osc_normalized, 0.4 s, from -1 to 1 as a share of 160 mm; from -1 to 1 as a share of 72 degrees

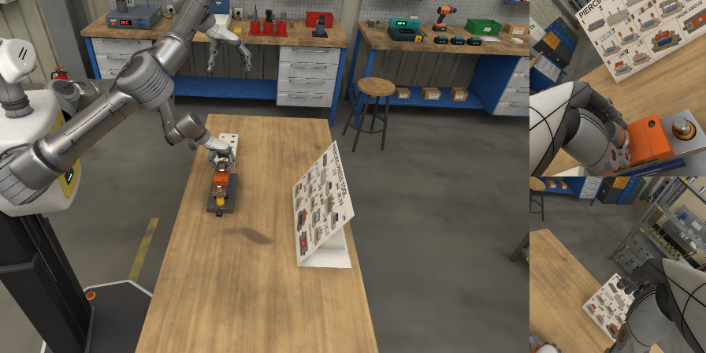R 659 129 573, 0 0 -100, 100 0 0, 104, tips 9 -10 133, 25 112 135, 7 113 135, -11 113 131. L 622 142 146, 0 0 -100, -100 5 0, 25, tips 15 -30 134, 26 -71 135, 7 -72 135, -11 -44 69. Base. Camera 495 -1002 1031, 20 75 -63, 97 -24 3

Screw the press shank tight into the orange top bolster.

[-0.001, 0.003, 0.000, 0.000, 0.000, 0.000, -1.00, 0.000, 0.000, 0.000, 0.000, 0.000, 0.000, 0.000, 0.000, 0.000, 0.000, 0.000, 0.000, -0.002, 0.006, -0.006, 0.002, 0.005, -0.566, 0.82, 0.002, -0.032, -0.009, -0.002, 0.019, -0.004, 0.000, 0.019, -0.009, 0.000, -0.001, -0.017, 0.000, 0.000, 0.000]
